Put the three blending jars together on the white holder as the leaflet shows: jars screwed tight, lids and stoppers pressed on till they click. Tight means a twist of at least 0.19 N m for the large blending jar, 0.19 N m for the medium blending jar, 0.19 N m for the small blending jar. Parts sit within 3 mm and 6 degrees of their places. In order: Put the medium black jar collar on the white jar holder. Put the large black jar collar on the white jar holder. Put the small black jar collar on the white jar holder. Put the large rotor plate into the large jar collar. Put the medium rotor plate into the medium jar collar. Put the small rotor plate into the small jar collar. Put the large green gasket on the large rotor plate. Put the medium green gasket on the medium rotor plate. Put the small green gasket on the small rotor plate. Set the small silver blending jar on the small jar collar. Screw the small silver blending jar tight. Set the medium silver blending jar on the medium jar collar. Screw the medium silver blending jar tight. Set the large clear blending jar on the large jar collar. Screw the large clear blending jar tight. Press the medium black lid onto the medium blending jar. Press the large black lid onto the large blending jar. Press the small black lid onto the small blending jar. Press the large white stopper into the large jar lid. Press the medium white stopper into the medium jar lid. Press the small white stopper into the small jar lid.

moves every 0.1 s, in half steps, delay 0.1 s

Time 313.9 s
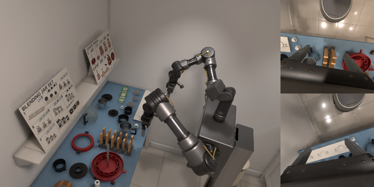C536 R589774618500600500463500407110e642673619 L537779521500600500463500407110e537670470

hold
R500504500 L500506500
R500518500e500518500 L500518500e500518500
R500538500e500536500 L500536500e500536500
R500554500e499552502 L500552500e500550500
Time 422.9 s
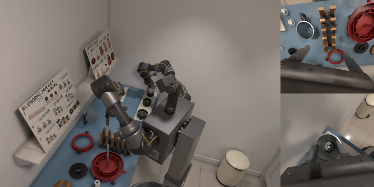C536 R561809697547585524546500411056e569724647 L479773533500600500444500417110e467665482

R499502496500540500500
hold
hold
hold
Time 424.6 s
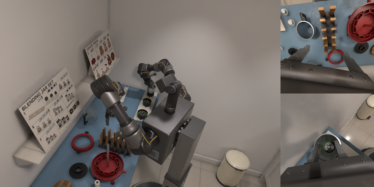C536 R560810697537585538572499431046e579718648 L479773533500600500444500417110e467665482

R496500501499394502500e662518513
R496502501499396502500e670540500
R497500503499394502500e671552488
R497500501500394500500e665560474
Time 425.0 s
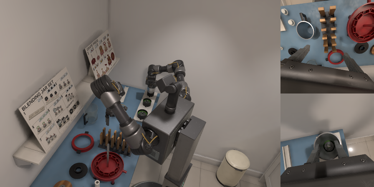C536 R559810698504585552600500492046e610724650 L479773533500600500444500417110e467665482

R497498501502400501500
R498498499502414501500
R497500501501438503500
R498502499499466502500
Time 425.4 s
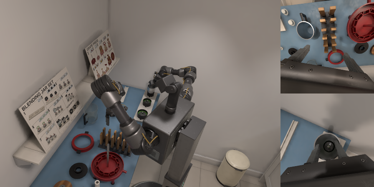C536 R559809698476585547588499547046e631731645 L479773533500600500444500417110e467665482

R498502499499488502515
R498500499498494499500
hold
hold
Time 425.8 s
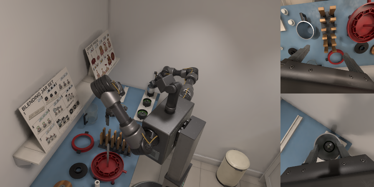C536 R559809698472585545585500553056e632731644 L479773533500600500444500417110e467665482

R501500498500510500500
R503500499500528500500
R503500499500550500500
R503500499498570499500e423478524
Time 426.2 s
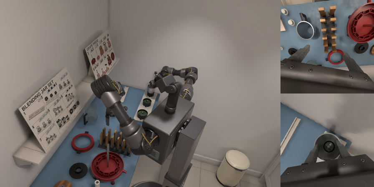C536 R559809698479585549592500539056e629731645 L479773533500600500444500417110e467665482

R503500499498584499500
R503502499498590499500
R504502499500592500500
R505502497500592500500e368480513
